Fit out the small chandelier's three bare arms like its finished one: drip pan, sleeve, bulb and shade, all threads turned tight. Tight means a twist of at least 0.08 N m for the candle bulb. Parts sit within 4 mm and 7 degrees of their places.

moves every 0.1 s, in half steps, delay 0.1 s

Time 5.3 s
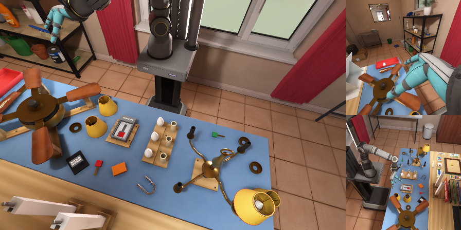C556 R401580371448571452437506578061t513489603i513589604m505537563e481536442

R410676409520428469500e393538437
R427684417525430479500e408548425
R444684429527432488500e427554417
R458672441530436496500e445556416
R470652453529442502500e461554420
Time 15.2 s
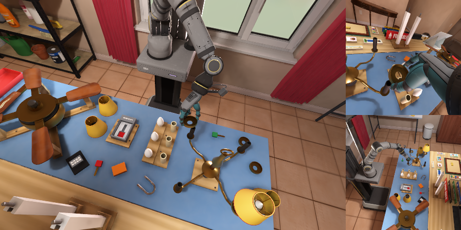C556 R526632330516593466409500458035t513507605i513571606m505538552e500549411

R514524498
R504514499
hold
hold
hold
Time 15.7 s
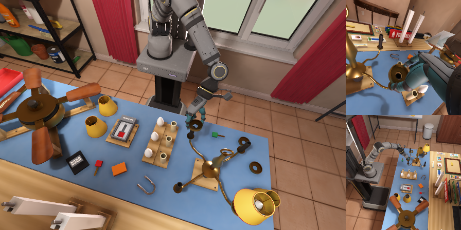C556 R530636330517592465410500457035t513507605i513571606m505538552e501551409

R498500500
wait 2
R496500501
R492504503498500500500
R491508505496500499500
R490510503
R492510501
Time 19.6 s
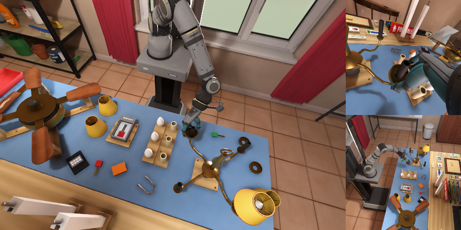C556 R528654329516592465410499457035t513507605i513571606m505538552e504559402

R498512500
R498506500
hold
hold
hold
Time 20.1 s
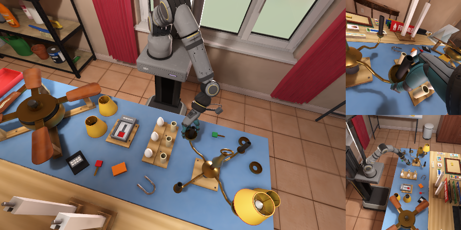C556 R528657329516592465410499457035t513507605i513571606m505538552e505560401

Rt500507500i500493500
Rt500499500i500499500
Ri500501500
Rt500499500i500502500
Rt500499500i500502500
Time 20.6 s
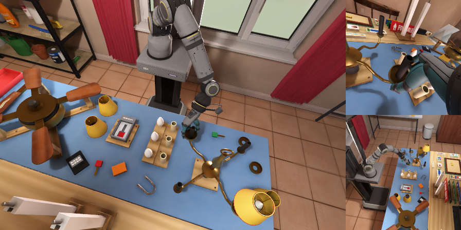C556 R528657329516592465410499457038t513505605i513573605m505538552e505560401

Rt500497500i500503500
Rt500492500i500508500m500499504
Rt500491500i500509500m500499505
hold
Rm500500505
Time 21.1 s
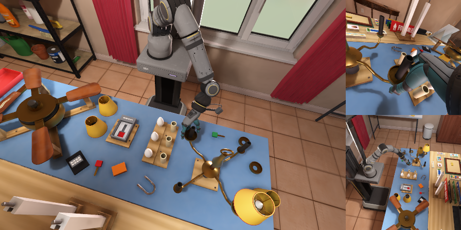C556 R528657329516592465410499457051t513496605i513583605m505537556e505560401

R498494502m500500505
R495484507
R492468513m500500503
R489448522
R484432534498494498500
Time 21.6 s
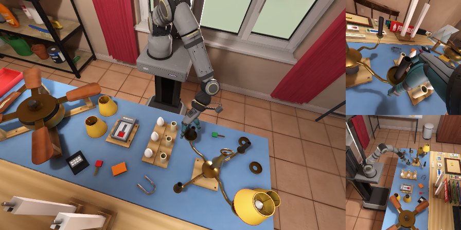C556 R527653331516592465410499457053t513495605i513584605m505537562e503557403

R481422553496484497500
R493438573491476495500
R521472586491470495500
R557512581491466493500
R591540563491464493500
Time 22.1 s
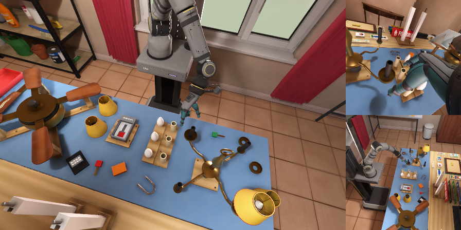C556 R528643343523590463416499446053t513495605i513584605m505537562e500545416

R612554540491464491500
R624560524491464491500
R629562512493464491500
R630562503493464489500
R628560493493464489500
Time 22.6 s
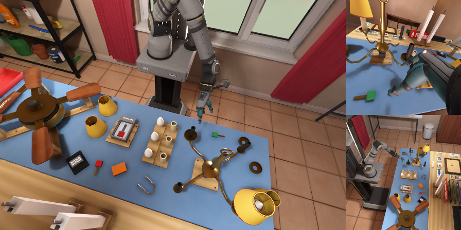C556 R554655349538586466434500425053t513495605i513584605m505537562e510554409

R627560484493464489500
R625560470493464489500
R621560454492464487500
R608560448494466487500
R590560450494468489500
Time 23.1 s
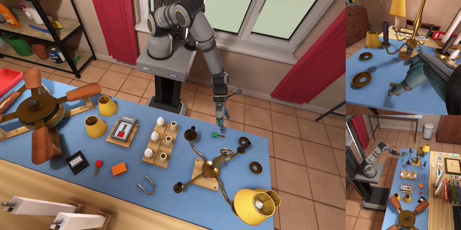C556 R578666345551581472452500412053t513495605i513584605m505537562e520570401

R570554461495474491500
R549544471497482494500
R530532482498488496500
R517520490
R507510495
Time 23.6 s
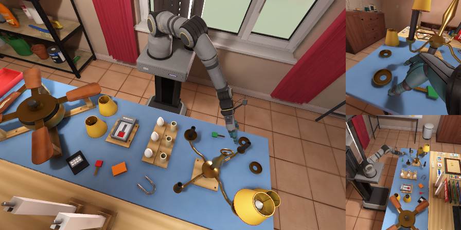C556 R590675338558578479466500406053t513495605i513584605m505537562e523582397

hold
hold
hold
R509504495
R523512491
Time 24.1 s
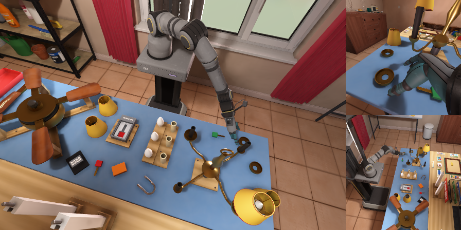C556 R591677338559578479466500406053t513495605i513584605m505537562e524583397

R541522487
R548530482500500498500
R548534482
R540534485
R527526490
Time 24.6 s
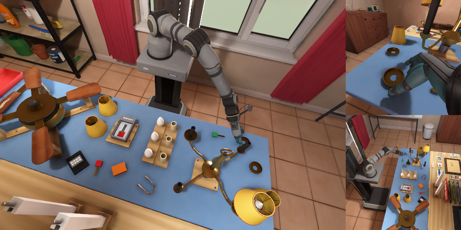C556 R600682335559578479467500406053t513495605i513584605m505537562e529594399

R515516494
R508508497
hold
hold
hold
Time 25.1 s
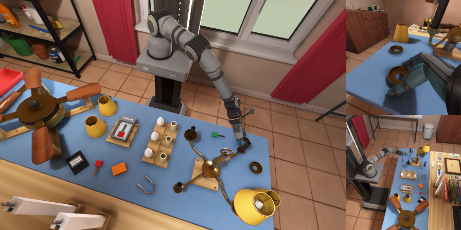C556 R603685334559578479467500406053t513495605i513584605m505537562e531598399

hold
Rt500505500i500495500
Rt500511500i500490500
Rt500511500i500489500
Rt500511500i500490500
Rt499510500i500490500
Rt499503500i500498500
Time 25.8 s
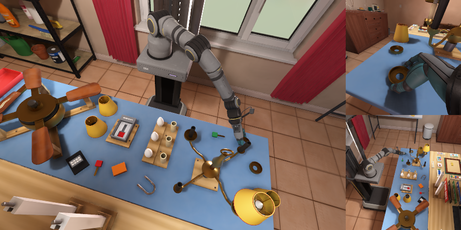C556 R603685334559578479467500406036t513506605i513572606m505537562e531598399

Rt500508500i501493500m500500498
Rt500512499i501488499m500500497
R498494500
R498482500t500514499i501486499m500500497
R498466500500502498500m500500497
R498448500499504496500t501514499
R494428497499508494500m500500497
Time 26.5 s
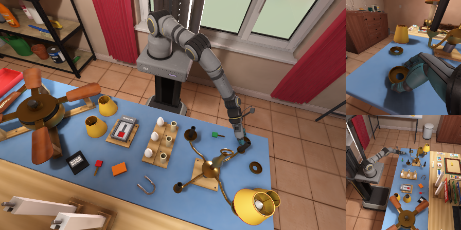C556 R603682334560577479466500406035t513507605i513571606m505537558e530595399

R491408495497512492500
R487390492497516490500
R485378490496518488500m500500498
R480370486494520489500
R476368483494520489500
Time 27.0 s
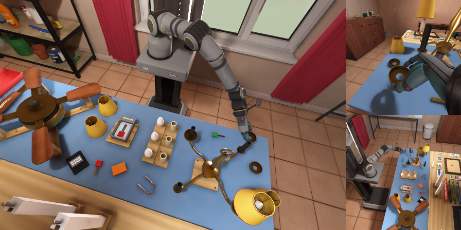C556 R601662332562573471458500409034t513507605i513571606m505537555e526580400

R471370478494520489500t502514499m500501498
R462374471493520489500
R450384460493520489500
R436398446493520489500
R430430439493518489500
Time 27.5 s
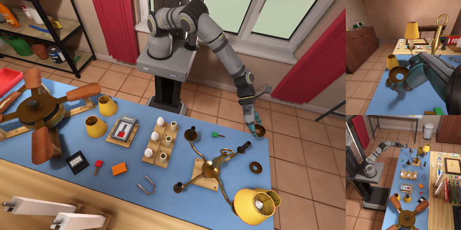C556 R593635325562566458444500417035t513507605i513571606m505538552e519566403

R430468439493516489500
R443504451495514491500
R464528470495512495500
R482532484498508496500
R491526495
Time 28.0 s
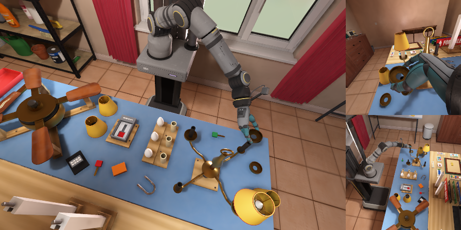C556 R583633316562561450437500422035t513507605i513571606m505538552e516566401

R496516499
hold
hold
hold
R498500500
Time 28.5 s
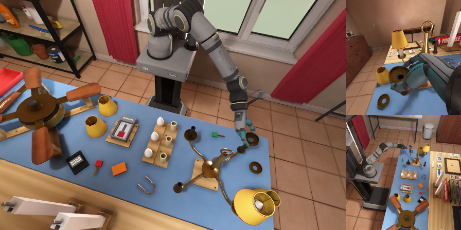C556 R582636316561560449436500423035t513507605i513571606m505538552e517567401

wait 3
R496500501498500498500
R494504499496500497500
R492508497491500495500
R493512495
R495512495
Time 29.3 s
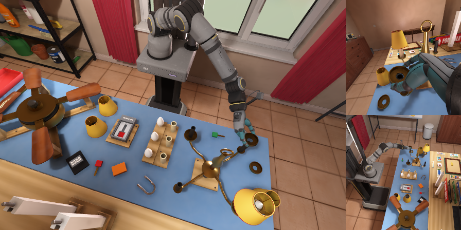C556 R582637315563558447436499423035t513507605i513571606m505538552e517568400

R497510494
R497508492
R499506494502500502500
R501506496505500505500
R502506498507500507500
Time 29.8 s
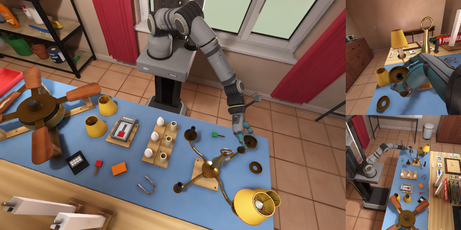C556 R582640314562558447436499423035t513507605i513571606m505538552e517570399

R500504500507500509500
hold
R498500500
R498500500502500502500
hold
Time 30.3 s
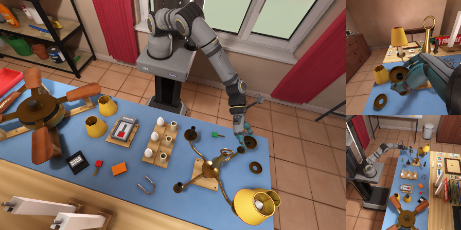C556 R582641314560562449436499423035t514507605i513571606m505538552e518571399

hold
R498498500
hold
hold
R500504500507500509500
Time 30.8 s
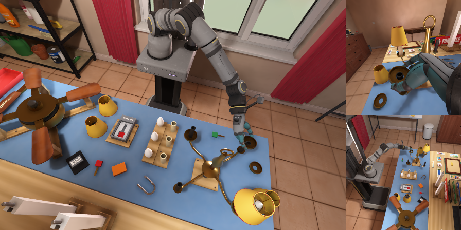C556 R582641314559563450436499423035t514507605i513571606m505538552e518571399

R502510498512500517500
R502522498517500520500
R502530498516500518500
R502540500512500515500
R500546500
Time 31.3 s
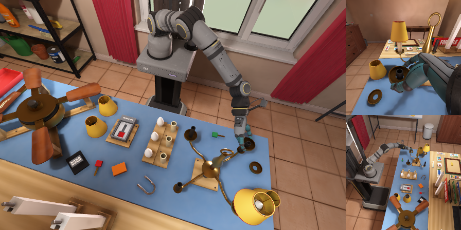C556 R582646314552573456436499423035t514507605i513571606m505538552e519575398

R500550500
R498550500
R498544500
R498534500
R498524500
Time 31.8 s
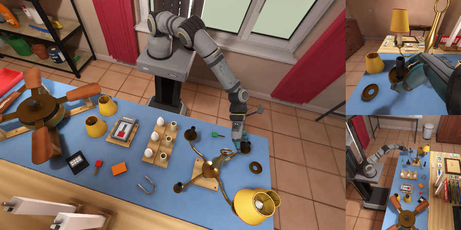C556 R582655314550575457436499423035t514507605i513571606m505538552e522581397

R498514500
hold
R498502500
hold
hold
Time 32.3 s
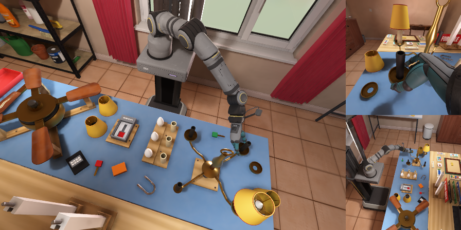C556 R582657314550575457436498423035t514507605i513571606m505538552e522582397

Rt500507500i500493500
Rt499500500i500499500
Rt500499500i500501500
Rt500498500i500502500
Rt500498500i500502500
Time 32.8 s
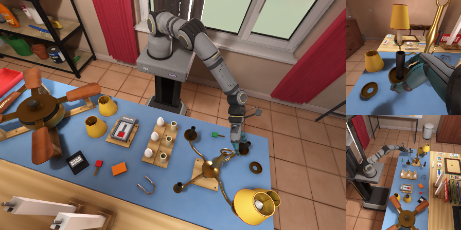C556 R582657314550575457436498423038t513505605i513573606m505538552e522582397

Rt500497500i500503500
Rt500493500i500507500m500499504
Ri500506500m500498506
Rm500499507
Rm500500506
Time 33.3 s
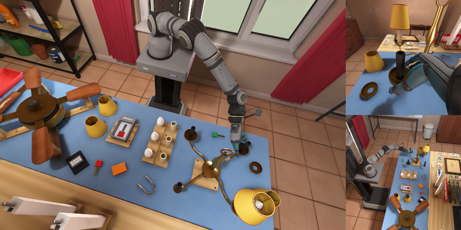C556 R582657314550575457436498423047t513498605i513580606m505536558e522582397

R494494503m500500504
R489486507m500500503
R480474515
R471460524
R458446534502504500500
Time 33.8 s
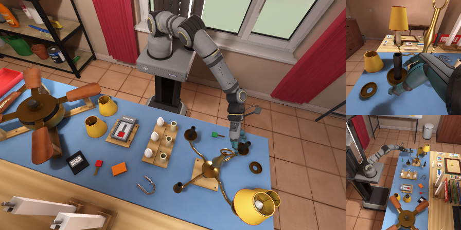C556 R580654316550575457436499423048t513498605i513580606m505536562e520577397

R446434547502508502500
R431430561504512501500
R417432575504516503500
R406440583504518503500
R398448586504518503500
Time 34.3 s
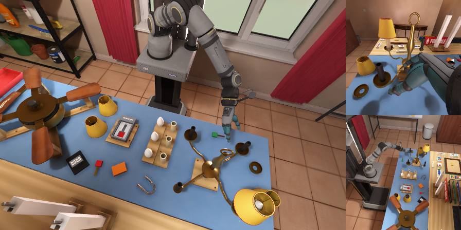C556 R567641328546576454430499428048t513498605i513580606m505536562e512559405

R390460583504518503500
R381468576505518505500
R371478565505518505500
R366488556504518503500
R363498544504520503500
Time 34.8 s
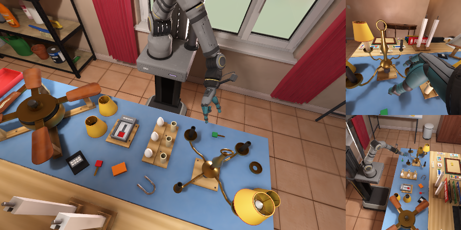C556 R544635342539578451423499437048t513498605i513580606m505536562e502544419

R359508532506520503500
R359520518506520503500
R360532506506518503500
R364544493504518501500
R371556482504518501500
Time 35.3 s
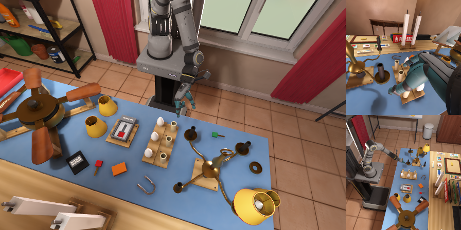C556 R516639346531580449415500447048t513498605i513580606m505536562e496541425

R389564472504518501500
R417570466504516501500
R447564465504512501500
R472554469502508502500
R489538477500506502500
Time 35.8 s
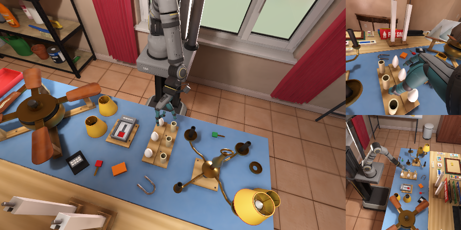C556 R500652340526582449410500456048t513498605i513580606m505536562e493547413

R498524486
hold
hold
hold
hold
hold
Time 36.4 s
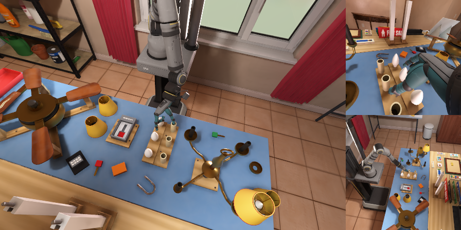C556 R500655339524582448410500457048t513498605i513580606m505536562e493550409

hold
R503506492t499505500i500496500
R506514483t499511500i500490500
R511526472t500511500i500489500
R514534466t500502500i500498500
R517550459t500506500i500494500m500500498
R519562457t500501500i500498500m500500501
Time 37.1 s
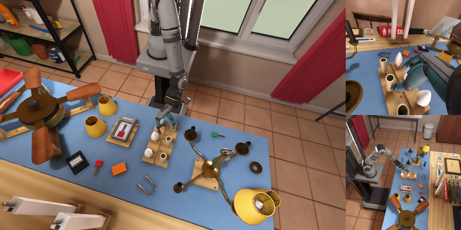C556 R502660333524582449410500457035t513507605i513571606m505536562e495555403

R514562466m500500501
R509552479i500499500m500500501
R503534490t500506499i500493499m500500499
R499520496t500501500i500499500m500500499
R498510498502500500500i500502500m499500500
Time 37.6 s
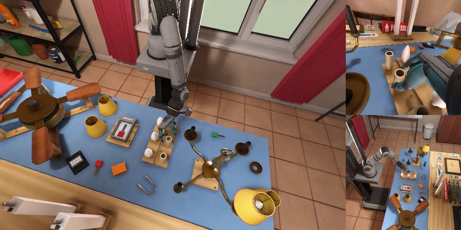C556 R504670329524582449410500457026t513512604i513564605m505536562e496564396

Ri500504500m500500501
hold
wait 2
Rt500506500i500494500
Rt500511500i500489500
Rt500512500i500488500
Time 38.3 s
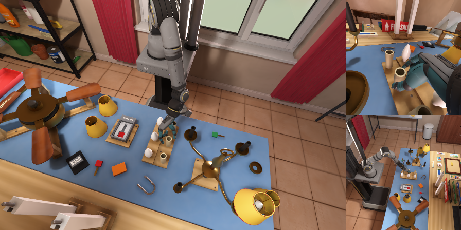C556 R504671329524583449410500457027t513512605i513566605m505536563e496564396

Rt500512500i500489500
Rt500504499i500496499m500500499
Rt501507498i501492498m500500498
Rt501512496i502487496m500500497
Rt501513496
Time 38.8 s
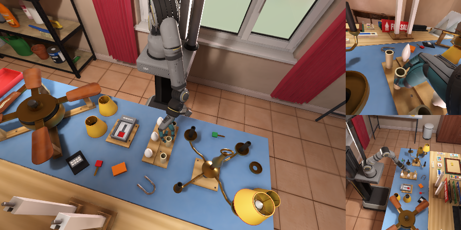C556 R504671329524583449410500457013t513521605i513556605m505537562e496564396

R500492500t501513496i502487496m500500497
R500482500t501513497m500500497
R500464500
R498446500m500500497
R500424502496500499500
